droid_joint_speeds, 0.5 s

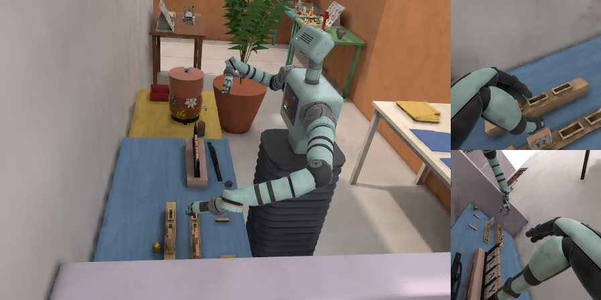R joints -10 58 25 118 150 -88 -31, 314 -315 322, 18 50 -85, 28 80 53, 81, tips 13 -10 103, 18 89 104, 3 90 105. L joints 37 83 -55 80 143 -38 -3, 494 426 194, -1 -53 -85, -100 0 0, 33, tips 13 -17 105, 18 -62 105, 3 -62 105. Torso joints 365. Base. Camera 595 1384 1113, -15 -82 -55, -99 12 9

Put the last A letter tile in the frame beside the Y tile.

[0.00, 0.00, 0.00, 0.00, 0.00, 0.00, 0.00, 0.00, 0.000, 0.000, 0.000, 0.000, 0.000, 0.000, 0.000, 0.000, 0.000, -0.23, -0.56, 0.71, -1.05, -0.01, -0.77, -0.37, 0.59, 0.000, 0.000, 0.000, 0.000, 0.000, 0.000, 0.000, 0.000, 0.000, 0.001, 0.000, 0.000, 0.000]
